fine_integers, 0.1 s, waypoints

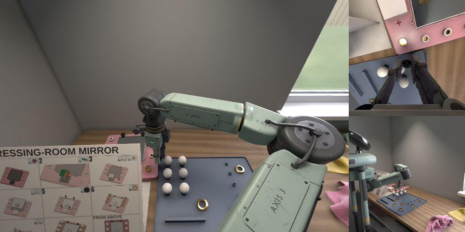R 612 61 100, -1 0 -100, 98 -21 -1, 21. Base. Camera 244 0 548, 83 0 -56, 0 -100 0
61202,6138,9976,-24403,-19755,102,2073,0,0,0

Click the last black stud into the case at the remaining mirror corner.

63999,13777,8859,-24617,-19522,-27,993,34,72,0
